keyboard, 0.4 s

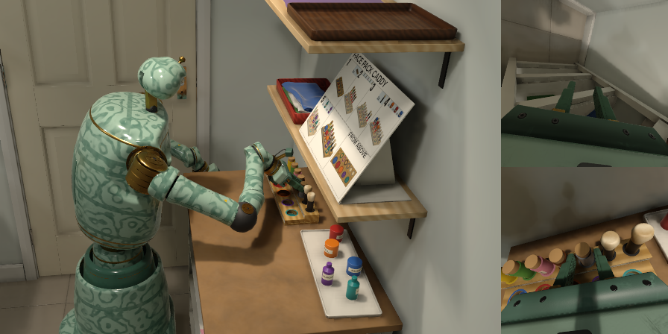R 217 1032 1762, 78 62 13, 15 2 -99, 35. L -82 1273 2098, 56 83 9, 81 -57 13, 35. Base. Camera 1896, 2 48 88, 100 -4 0

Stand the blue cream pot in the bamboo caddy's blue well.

R> a24 r11 s42 e2 j1 z6
